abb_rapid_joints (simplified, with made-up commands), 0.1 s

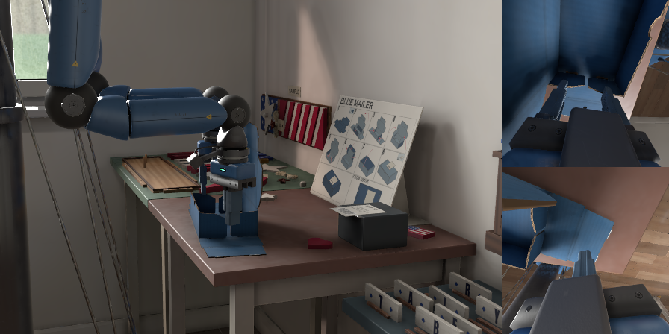R joints -1 -13 105 0 -92 -22, 348 -211 72, 0 1 -100, 38 -92 -1, 0. L joints -21 -2 94 0 -91 -78, 400 90 72, 1 0 -100, -99 17 -1, 62. Torso joints 801. Base. Camera -49 -1502 427, 32 93 -18, 95 -32 0
T_ROB_R: MoveAbsJ [-0.7,-13.5,104.9,0.3,-91.5,-21.7], v10, fine, tool0;
T_ROB_R: g_MoveTo 0.0;
T_ROB_L: MoveAbsJ [-21.3,-2.0,93.8,0.0,-91.2,-78.2], v10, fine, tool0;
T_ROB_L: g_MoveTo 61.5;
Set_torso [800.8];
Set_base [0.0,0.0,0.0];

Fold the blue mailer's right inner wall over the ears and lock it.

T_ROB_R: MoveAbsJ [2.7,-13.2,103.0,-0.1,-90.1,-15.6], v150, fine, tool0;
T_ROB_L: MoveAbsJ [-21.2,-1.5,91.3,0.1,-90.1,-78.2], v100, fine, tool0;
T_ROB_L: g_MoveTo 62.8;
Set_torso [799.9];
